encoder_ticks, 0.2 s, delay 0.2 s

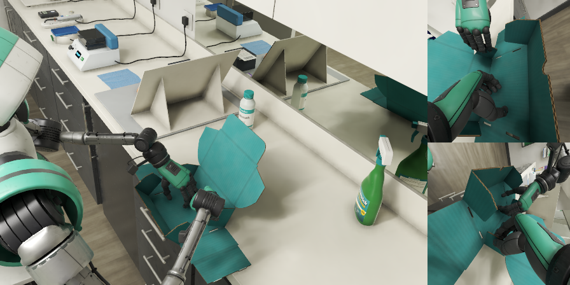R joints 25 38 -32 108 61 -62 -77, 493 -114 62, 60 0 -80, -13 99 -10, 0, tips 16 41 123, 21 54 126, 5 52 124, -12 49 121, -28 50 110. L joints 32 31 -46 103 47 -63 -16, 458 41 18, 10 4 -99, -49 87 -1, 44, tips 14 -18 124, 21 -78 125, 4 -76 125, -12 -77 122, -28 -79 109. Torso joints 360. Base. Camera -33 -843 956, 47 67 -58, 84 -54 5
2327,2485,1689,3275,2742,1344,1174,0,16,41,123,21,54,126,5,52,124,-12,49,121,-28,50,110,2411,2405,1523,3221,2588,1326,1865,44,14,-18,124,21,-78,125,4,-76,125,-12,-77,122,-28,-79,109,360,0,0,2048

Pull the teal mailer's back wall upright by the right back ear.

2330,2476,1681,3249,2746,1346,1162,0,20,72,108,19,34,116,5,45,121,-11,47,120,-28,50,110,2413,2396,1515,3199,2580,1327,1862,49,15,-17,124,20,-87,126,4,-77,125,-12,-77,122,-28,-79,109,360,0,0,2048
